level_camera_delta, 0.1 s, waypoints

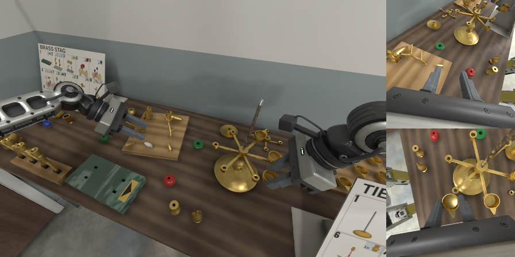R 192 353 189, -36 93 13, 34 0 94, 33. L -167 370 359, 75 66 4, 5 0 -100, 42. Base. Head 8 45. Camera 528, 0 71 71, 100 0 0

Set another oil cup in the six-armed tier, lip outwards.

R490505513500501500490 L501500500499500499500 B500500500 E503500
